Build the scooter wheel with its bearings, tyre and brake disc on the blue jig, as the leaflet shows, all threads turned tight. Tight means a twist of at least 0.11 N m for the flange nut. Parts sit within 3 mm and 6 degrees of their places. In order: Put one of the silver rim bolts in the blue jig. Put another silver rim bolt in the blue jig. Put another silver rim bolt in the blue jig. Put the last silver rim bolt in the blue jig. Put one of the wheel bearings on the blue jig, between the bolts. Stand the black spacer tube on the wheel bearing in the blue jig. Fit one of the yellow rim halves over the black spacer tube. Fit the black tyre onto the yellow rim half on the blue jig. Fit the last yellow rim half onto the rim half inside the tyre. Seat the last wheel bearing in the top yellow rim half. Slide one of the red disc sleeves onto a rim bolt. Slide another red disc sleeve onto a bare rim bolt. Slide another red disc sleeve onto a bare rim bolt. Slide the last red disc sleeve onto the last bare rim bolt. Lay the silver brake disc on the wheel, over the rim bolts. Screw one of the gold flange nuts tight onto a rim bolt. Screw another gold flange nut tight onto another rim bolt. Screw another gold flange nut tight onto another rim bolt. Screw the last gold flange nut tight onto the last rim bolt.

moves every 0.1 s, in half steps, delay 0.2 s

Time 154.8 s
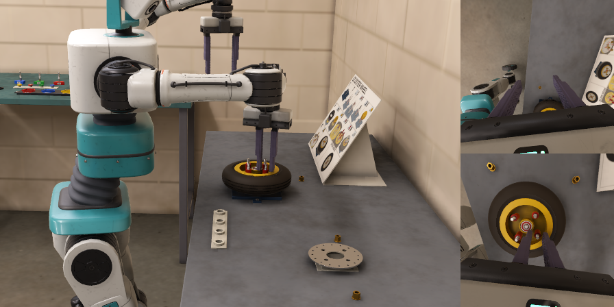C518 R525641661500600500597500474025e516567586 L491592742500600500596500527076e426547772

R534482396499500502540e492494408
R537498389500500500540e486502402
R538504387500500500540e480508405
R538506387499500502540e474506410
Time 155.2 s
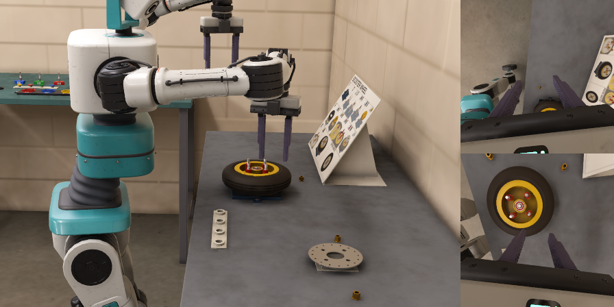C518 R531634643500600500597500474075e514565566 L491592742500600500596500527076e426547772

R536506386499500502524e467504413
R536504386
R538504387
R538504387
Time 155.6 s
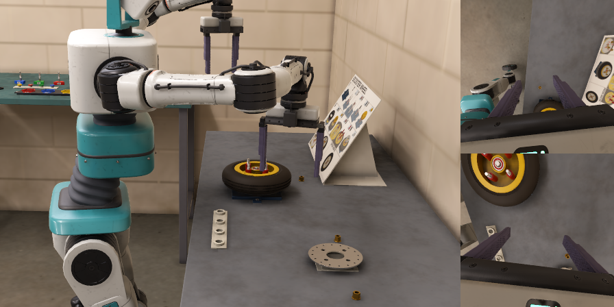C518 R539635618500600501597501474128e507567546 L490592742500600500596500527076e426547772

R538506387
R538506387498500499500e463504450
R538506387e462500455
R538506387e467504463
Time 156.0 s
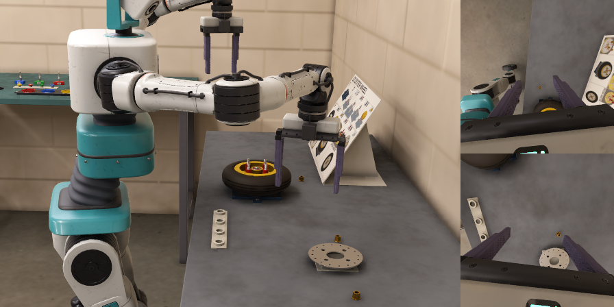C518 R548636592499600501597501474128e498569533 L490592742500600500596500527076e426547772

R536514390e473508471
R532530400e481508481
R522556431
R515574465
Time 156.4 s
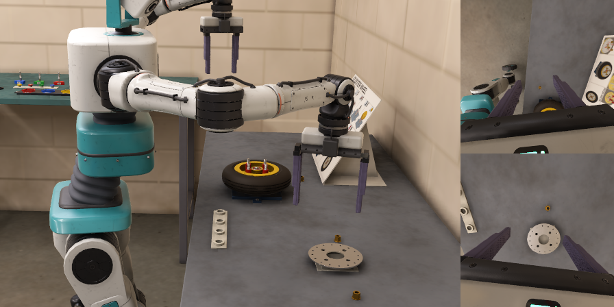C518 R556638567499600501597501474128e492570527 L490592742500600500596500527076e426547772

R507576485
R501564498
R499536502
hold
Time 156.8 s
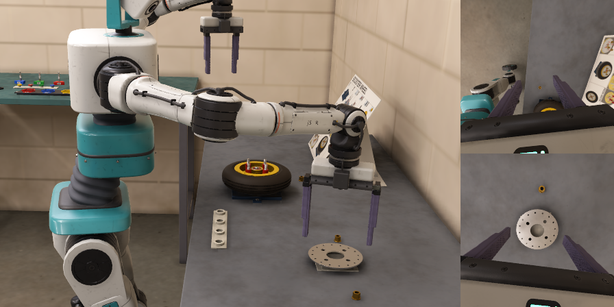C518 R558654560499600500597501474128e492575527 L490592742500600500596500527076e426547772

R500500500
hold
R500504500
R500518500
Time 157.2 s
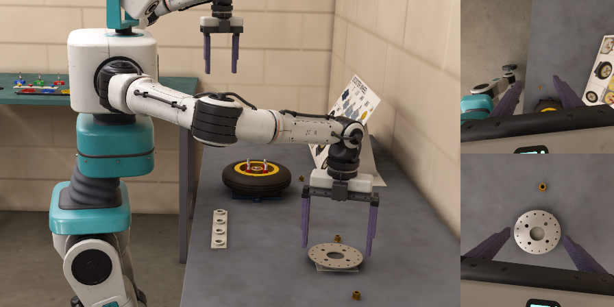C518 R558657560500600500597500474128e492576527 L490592742500600500596500527076e426547772

R500530500
R500522500
hold
hold
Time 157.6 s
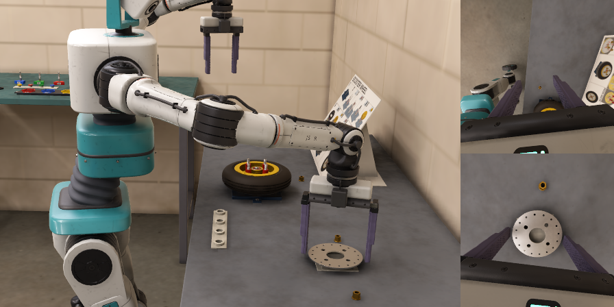C518 R558661560500600500597500474128e492577527 L490592742500600500596500527076e426547772

R500500500500500500460
R500500500500500500460
R500500500500500500460
R500500500500500500460
R500500500500500500490
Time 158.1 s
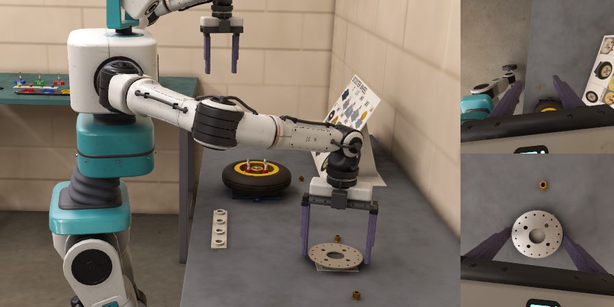C518 R558661560500600500597500474119e492577527 L490592742500600500596500527076e426547772

R500500500500500500490
R500500500500500500490
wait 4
R502466501
R502430501
R498408503e494466494 Le500502500
R494404510e496466495
